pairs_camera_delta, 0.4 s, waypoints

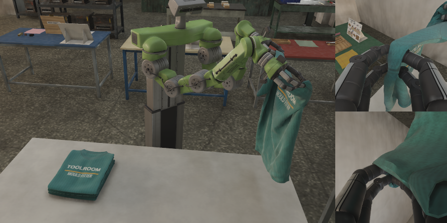R 495 -90 1041, 65 69 -33, 70 -36 62, 0, tips 18 0 146, 18 9 148, -18 6 146, -18 -5 146. L 535 -263 1337, 54 68 -49, -82 29 -50, 0, tips 18 7 147, 18 -8 149, -18 -7 148, -18 4 146. Base. Camera 1160, 1 -86 -51

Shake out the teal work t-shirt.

R: position x=+18 y=+57 z=+16 rotation rx=+2.1 ry=-1.3 rz=+2.2 thumb thumb_x=+0 thumb_y=+33 thumb_z=-26 index index_x=+0 index_y=-50 index_z=-43 middle middle_x=+0 middle_y=-46 middle_z=-39 ring ring_x=+0 ring_y=+45 ring_z=-39 | L: position x=+19 y=+54 z=+21 rotation rx=+2.3 ry=-2.0 rz=+1.0 thumb thumb_x=+0 thumb_y=-38 thumb_z=-27 index index_x=+0 index_y=+51 index_z=-44 middle middle_x=+0 middle_y=+50 middle_z=-44 ring ring_x=+0 ring_y=-46 ring_z=-40 | base forward=+0 left=+0 turn_left=+0.0
